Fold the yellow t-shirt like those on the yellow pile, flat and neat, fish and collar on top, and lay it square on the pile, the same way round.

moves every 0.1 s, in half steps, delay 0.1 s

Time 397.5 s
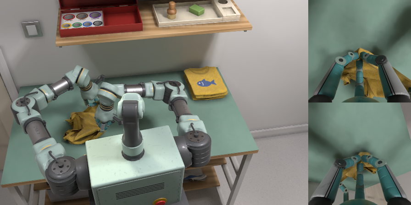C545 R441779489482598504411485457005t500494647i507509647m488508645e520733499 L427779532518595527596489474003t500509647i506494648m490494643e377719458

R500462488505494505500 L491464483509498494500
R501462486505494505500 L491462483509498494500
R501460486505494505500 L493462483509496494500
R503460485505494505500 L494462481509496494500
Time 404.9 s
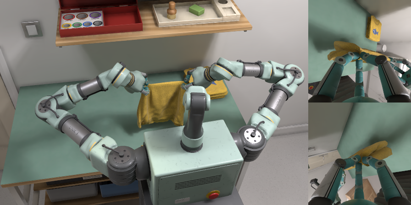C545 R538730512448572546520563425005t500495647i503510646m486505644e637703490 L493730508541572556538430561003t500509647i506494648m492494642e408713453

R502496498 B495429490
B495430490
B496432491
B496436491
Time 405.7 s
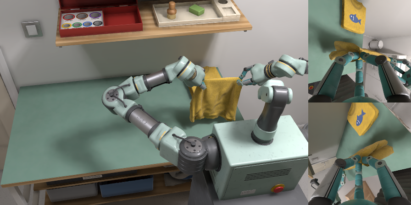C545 R599730519450571549516563424005t500495647i503510646m486505644e696703492 L553730516543572554541431559003t500509647i506494648m491494643e464713466

B498469495
B499477497
B499486498
hold
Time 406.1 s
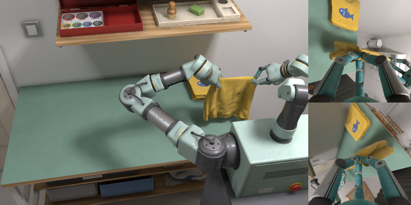C545 R614730520451571550515563424005t500495647i503510646m486505644e710703492 L568730518544572554542431558003t500509647i506494648m491494643e479713469

hold
hold
hold
hold
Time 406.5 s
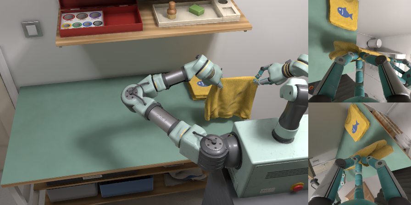C545 R615730520451572550515563424005t500495647i503510646m486505644e712703492 L569730518545572554542430558003t500509647i506494648m491494643e480713469

hold
hold
hold
hold
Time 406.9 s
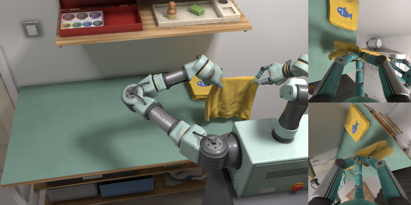C545 R615730520451572550515563424005t500495647i503510646m486505644e712704491 L569730518544572554542430558003t500509647i506494648m491494643e480713470

hold
hold
hold
hold
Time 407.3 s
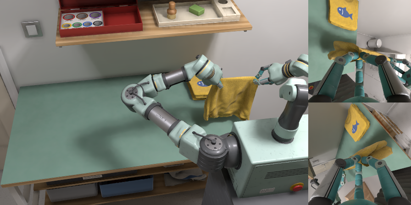C545 R615730520451572550515563424005t500495647i503510646m486505644e712704491 L569730518545572554542430558003t500509647i506494648m491494643e480713470

hold
hold
hold
hold
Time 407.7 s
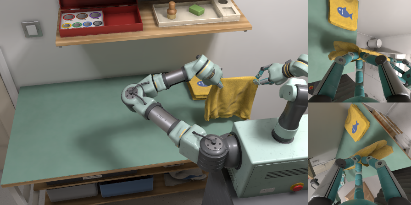C545 R615730520451572550515563424005t500495647i503510646m486505644e712703491 L569730518545572554542430558003t500509647i506494648m491494643e480713470

hold
hold
hold
hold
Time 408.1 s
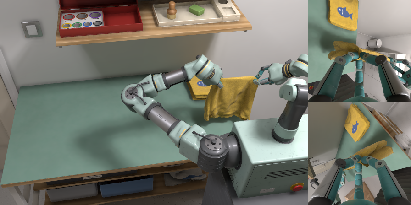C545 R615730520451572550515563424005t500495647i503510646m486505644e712703491 L569730518545572554542430558003t500509647i506494648m491494643e480713470

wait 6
R500496498
hold
Re498506500 Le502506502
L500496498
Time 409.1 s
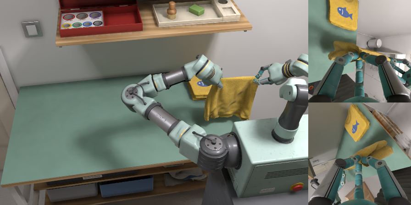C545 R615730520451572550515563424005t500495647i503510646m486505644e712703491 L569730518545572554542430558003t500509647i506494648m491494643e480713470

Re496514501 Le505510503
R500494498e494514501 Le505510503
Re494518501 Le505514503
Re494518501 Le507516503
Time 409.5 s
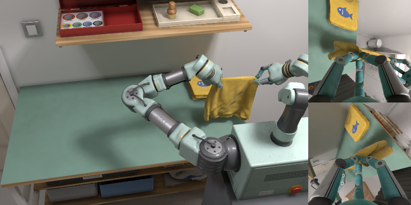C545 R615730520451572550515563424005t500495647i503510646m486505644e711705491 L569730518544572554542430558003t500509647i506494648m491494643e481714470

Re494518499 Le507516505
Re494520499 Le507518505
Re492520499 Le507516503
Re492520499 Le507516503
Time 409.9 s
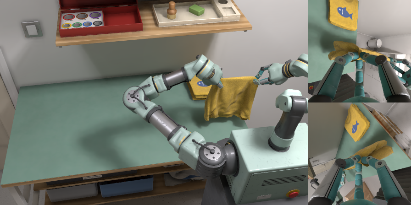C545 R615730520451572550515563424005t500495647i503510646m486505644e711708491 L569730518545572554542430558003t500509647i506494648m491494643e482716471

Re492520499 Le509516503
Re492520499 Le509516503
Re492520499 Le508516501
Re491520497 Le508516501
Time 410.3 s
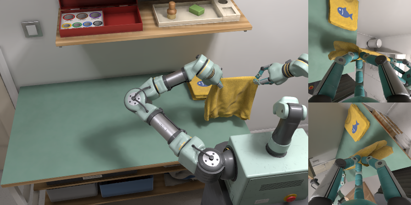C545 R615730520451572550515563424005t500495647i503510646m486505644e710711491 L569730518545572554542430558003t500509647i506494648m491494643e483719471

Re489522498 Le510518500
Re489524498 Le510520500
Re489524498 Le512520500
Re489524498 Le512520500
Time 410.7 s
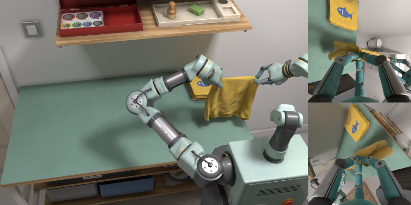C545 R615730520451572550515563424005t500495647i503510646m486505644e708714490 L569729518545572554542430558003t500509647i506494648m491494643e485721471

Re487524496 Le512520500
Re487524496 Le514520499
Re489522496 Le512518498
R499498496e489518498 Le510516498
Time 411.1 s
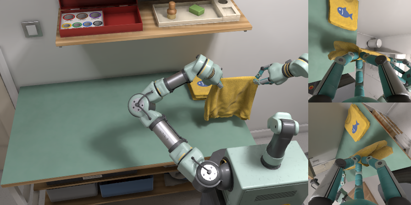C545 R615730520451572550515563424005t500495647i503510646m486505644e706718489 L569730518545572553542430558003t500509647i506494648m491494643e487724470

Re492514499 Le508512499
L499500496
Re496510501 Le504508501
hold
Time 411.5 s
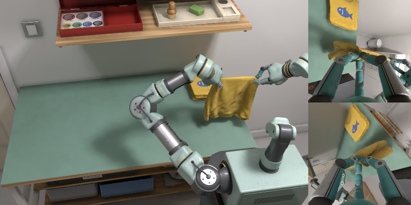C545 R615730520451572550515563424005t500495647i503510646m486505644e705721488 L569729518545572554542430558003t500509647i506494648m491494643e488726470

hold
hold
L500498498
hold
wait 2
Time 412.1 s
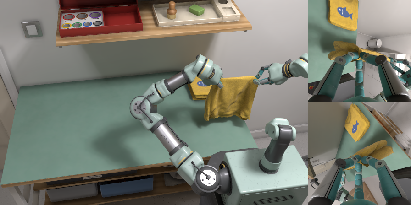C545 R615730520451572550515563424005t500495647i503510646m486505644e705721488 L569730518545572554542430558003t500509647i506494648m491494643e488727470

hold
R498500502504500499500 L498498500502500500500
R497500507506498501500 L497500505506498501500
R496500511511496502500 L496500509510498500500
R497500515513496502500 L494502511512496500500
R495502519514496501500 L494502513514496499500
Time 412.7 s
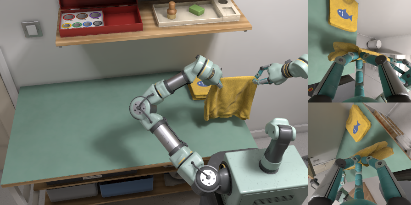C545 R614730521450570551516565426005t500495647i503510646m486505644e705722489 L569730519544570556542429556003t500509647i506494648m491494643e488727470

R494502521516496501500 L493500516514496499500
R492502524519496503500 L491502518516496499500
R492502524521496502500 L491502520518496499500
R492502526523494502500 L490504522520496500500
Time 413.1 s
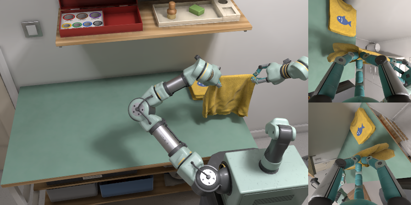C545 R613731525448564556517572433005t500495647i503510646m486505644e706724489 L568730522543565562540424551003t500509647i506494648m491494642e486729469

R491502528523494502500 L492504524520496500500
R491504530525494502500 L490504524522494498500
R491504530525494502500 L490504524522494498500
R491504530525494502500 L488504524522494498500
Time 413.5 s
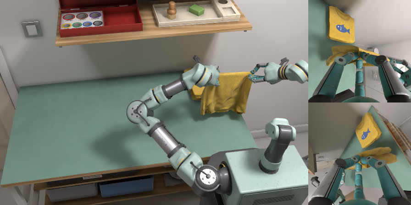C545 R612731531446556563518581444005t500495647i503510646m486505644e707728490 L566731527541557571539419543003t500509647i506494648m491494642e484733469

R491504530525494502500 L490502524522496498500
R491504530525494502500 L490504524522496498500
R491504530525494502500 L492504522522496498500
R491502530523496502500 L490504522520496498500
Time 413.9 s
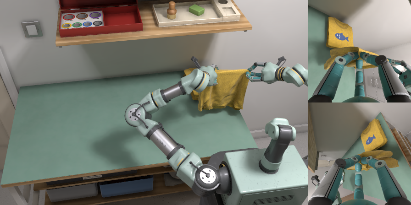C545 R610732537443546568519588457005t500495647i502510646m486504644e707733492 L564732532540547579537413533002t500509647i506494648m492494642e482738469

R491502528523496502500 L492502522520498498500
R490502526521496502500 L491504520518498499500
R492504524520496500500 L493502518518498499500
R494502521518496501500 L493502516516498499500
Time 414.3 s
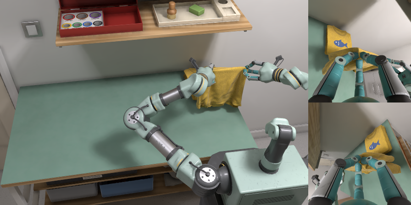C545 R609732542441537572519593468005t500495647i502511646m486504644e708738493 L563732536539538584536410524002t500509647i506494648m492494642e481743469

R495502517516496499500 L495502515514498498500
R495500515512496500500 L494502513512498498500
R496500511510498500500 L496500509510498498500
R497500507 L497498505
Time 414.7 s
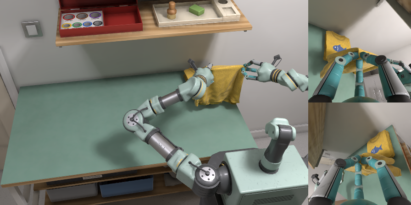C545 R607733546439529574520596479005t500495647i502511645m486504644e708741494 L562733540538529588535408516002t500509647i506494648m492494642e480747469

R498498502504500501500 L498498500504500499500
hold
hold
hold
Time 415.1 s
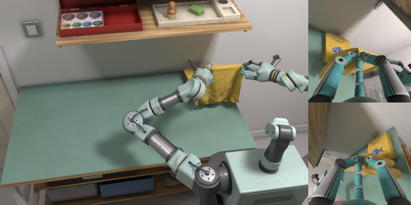C545 R607733547439527574520596482005t500495647i502510645m486504644e708743494 L561733541538527589534407513002t500509647i506494648m492494642e480749469

hold
hold
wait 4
R496494503502500500500 L496494503502498502500
R494490509 L494490509
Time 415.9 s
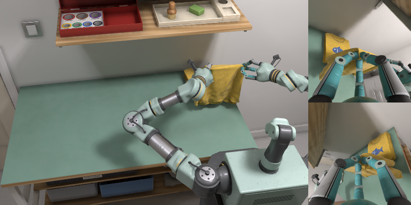C545 R607733547439527574520596482005t500495647i502510645m486504644e708743494 L561733541538527589534407513002t500509647i506494648m492494642e480749469

R489484516504500501500 L489486518504498501500
R485482521506502501500 L486484523504498501500
R484482525506502501500 L485482527506498501500
R483482531506502501500e476494514 L483482529506498501500
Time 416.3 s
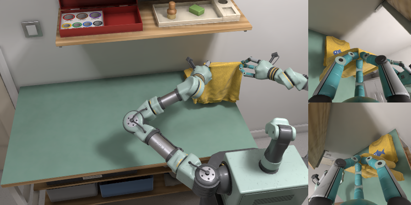C545 R605731551439525575520597484005t500495647i502510645m486504644e706742495 L559731544536525590535407512002t500509647i506494648m492494642e480749469

R484484535506502501500 L484484533506498501500
R485486539 L484488537
R483490544 L485490543504498501500
R484492548502502500500 L484492548
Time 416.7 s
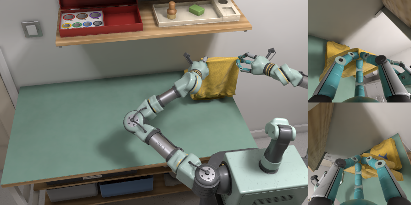C545 R602729557440522576519597487004t500495647i502510645m486504644e702741498 L556729551535523591535407509002t500509647i506494648m492494642e481749470

R484494550 L484494550
R483494552 L483494552
R486494555502502502500 L483494554502498500500
R486494557 L486494555
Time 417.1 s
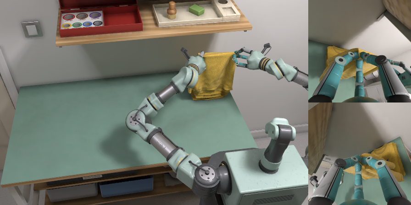C545 R599728567440522577519597487004t500495647i502510645m486504644e697742501 L554728560535522591536407509002t500509647i506494648m492494642e483750472

R486496557 L486496557502498502500
R486496557502502500500 L488496557
R488496557 L488496555
R490496557e464498515 L488496555502498500500
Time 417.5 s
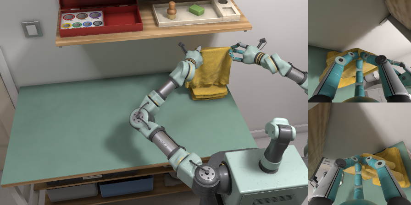C545 R597728577441522578519597487004t500495647i502510645m486504644e691743504 L551728570534522591536407508002t500509647i506494648m492494642e486751475

R489498555 L489496553
R489496553 L489498553
R488496549 L490496548500498500500
R490498546500502500500 L490496546
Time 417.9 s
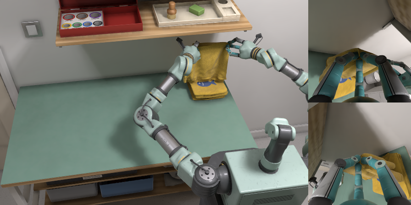C545 R595728587441521578519597488004t500495647i502510645m486504644e685742506 L549728580534521592536407508002t500509647i506494648m492494642e491751479

R492498544 L493496542
R493498542 L493498540
R495498538502502500500 L494498536502498500500
R495498531 L493498532
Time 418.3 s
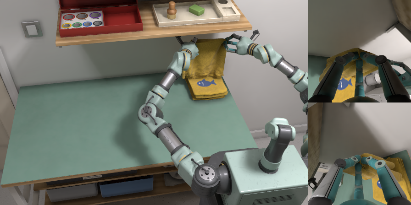C545 R593728596442522578519597487004t500495647i502510645m486504644e679742508 L548728588533522592536407509002t500509647i506494648m492494642e495750482

R496498525 L497496527
R498496521 L496496521
R498496513 L498496513
hold
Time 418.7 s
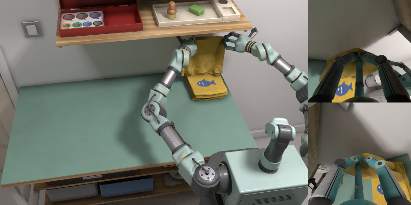C545 R592728601442521579519597488004t500495647i502510645m486504644e675742509 L547728593532521592536407509002t500509647i506494648m492494642e499750484

hold
hold
hold
hold
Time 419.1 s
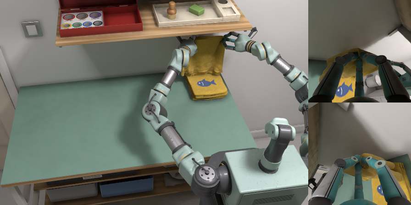C545 R592728601442521579519597488004t500495647i502510645m486504644e674742510 L547728594532521592536407509002t500509647i506494648m492494642e500750484

hold
hold
hold
hold
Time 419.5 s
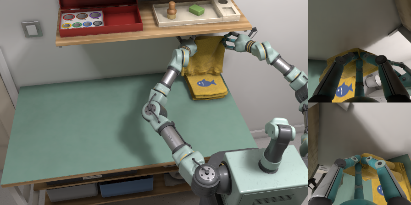C545 R592728601442521579519597488004t500495647i502510645m486504644e674742510 L547728594532521592536407509002t500509647i506494648m492494642e500750484

hold
hold
hold
hold
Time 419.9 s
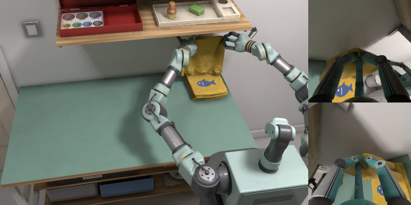C545 R592728601442521579519597488004t500495647i502510645m486504644e674742510 L547728594532521592536407509002t500509647i506494648m492494642e500750484

hold
hold
hold
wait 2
R501498504 L501496504500500502500
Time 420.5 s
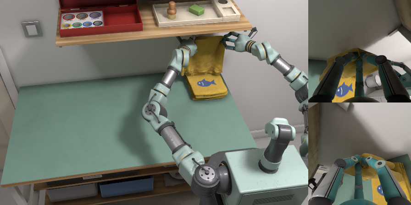C545 R592728601442521579519597488004t500495647i502510645m486504644e674742510 L547728594532521592536407509002t500509647i506494648m492494642e500750484

R500498510 L500496510
R499498518502502500500 L501496518500498502500
R500498522 L502498522
R500496524 L503498526502498502500
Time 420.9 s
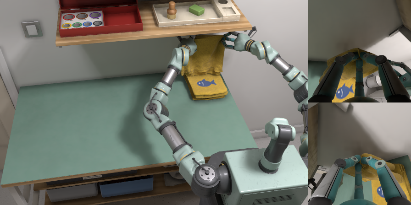C545 R592728604443521579519597488004t500495647i502510645m486504644e672742510 L547728596532521592537407509002t500509647i506494648m492494642e501749485

R503496526502502500500 L501498526
R501496526 L501496528504498501500
R499498529502502500500 L501496530
R499498531502504500500 L502498532
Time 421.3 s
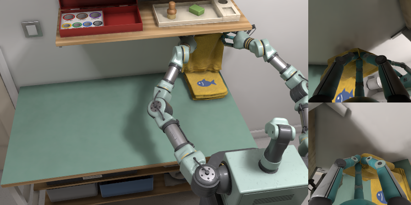C545 R592728609443521580520597489004t500495647i502510645m486504644e668742511 L547728601531520593537408508002t500509647i506494648m492494642e506748488

R499498531504504499500 L502498532502496502500
R499498531 L499498531
R499498529504504499500 L499498529502496502500
R499500529 L499498529502496500500
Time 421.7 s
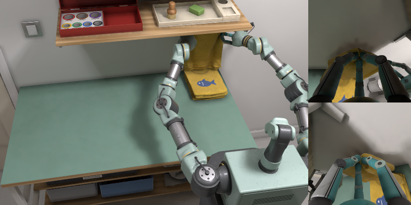C545 R592728615445520581520597490004t500495647i502511645m486504644e662741511 L547729608529520594538408508002t500509647i506494648m492494642e512746490

R499500529502504502500 L499500529504496501500
R497500529502504502500 L501500528504496501500
R499502527504506499500 L501502526502496502500
R498504521 L500504520502496500500
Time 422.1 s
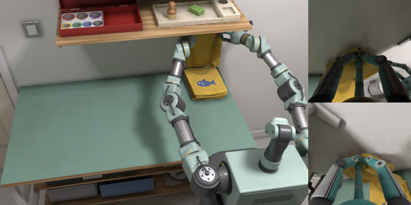C545 R592729621447518582519598491004t500495647i502511646m486504644e653741512 L547729614527518594538408507002t500509647i506494648m492494642e519744493

R500506512 L500506512502496500500
R500510502 L501508504
R501512496 L501510496
R502516489 L501514492
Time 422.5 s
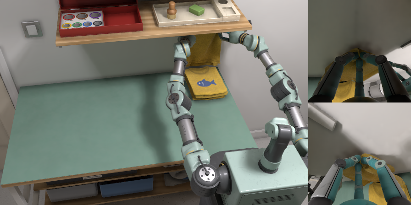C545 R592730625448518584520598491004t500495647i502511646m486504644e645740511 L546730617526518595538408507002t500509647i506494648m492494642e526743494

R504518487 L502518487
R503520483 L503520485
R504520479 L503522481498500500500
R504522475498498500500 L502520475498502500500
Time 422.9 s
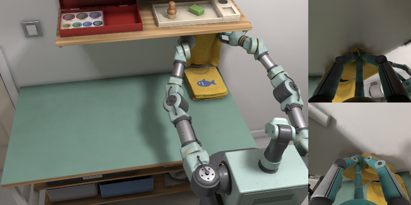C545 R592734624448518584520598492004t500495647i502511645m486504644e649743512 L547734616526518595538408507002t500509647i506494648m492494642e523746494

R505522469496496501500 L503522469496504499500
R506522466496496501500 L504524467
R505522462496496501500 L504522465496504499500
R506524464496496501500 L506524464496504499500
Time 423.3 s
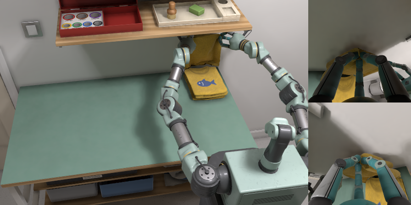C545 R592738620447519582520598490004t500495647i502511645m486504644e658746512 L547738612527519594538408508002t500509647i506494648m492494642e516751492

R506524464496496501500 L504522467496504499500
R506522466496496501500 L504522467496504499500
R505520469496496501500 L505522469496504499500
R505520469496496501500 L505520469496504499500
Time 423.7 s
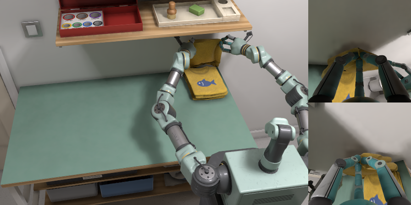C545 R593743614445521581520597488004t500495647i502510645m486504644e666750512 L548743607529522593537408510002t500509647i506494648m492494642e510755490

R505520469496496501500 L505520469498504498500
R505520471496496499500 L503520469498504498500
R503520471 L503518471498504498500
R503518473496498501500 L503518473496502499500
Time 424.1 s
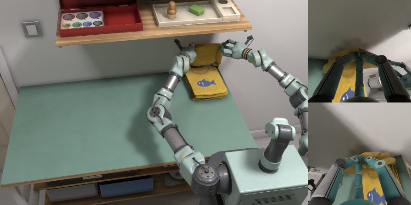C545 R594747610443523579520597486004t500495647i502510645m486504644e671752511 L548747602531523592537408511002t500509647i506494648m492494642e505758488

R503516473496498501500 L503516473496502499500
R504514475496498501500 L504516475
R504512477 L502514475498502498500
R502512479498498500500 L502514477498502498500
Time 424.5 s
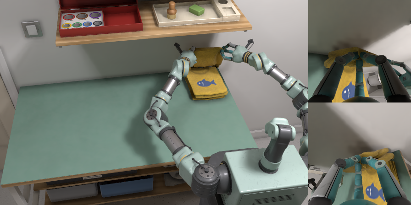C545 R594750606442525578520597484004t500495647i502510645m486504644e675754511 L549750598532525591536408512002t500509647i506494648m492494642e501761486

R502512479498498500500 L502510479
R503510481 L501508482498502500500
R503508483498498500500 L503506485498502500500
L502504489
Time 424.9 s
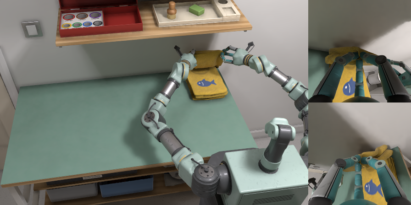C545 R595752603442525577520597483004t500495647i502510645m486504644e678756510 L549752595534526591536408513002t500509647i506494648m492494642e499763484

hold
R499498496
L499498496
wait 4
R499496496
hold
hold
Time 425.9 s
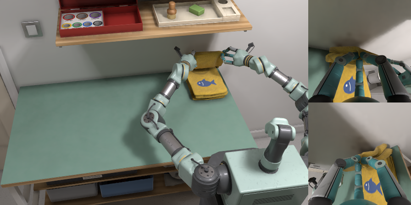C545 R595753602441526577520596483004t500495647i502510645m486504644e679757510 L549753594534526590536408513002t500509647i506494648m492494642e498763484

R501500492 L501500494
R502502487 L502502489500500498500
R503506483498500500500e506500499 L503506483
R503508481 L503506481500502498500
R502510479498498500500 L502508477
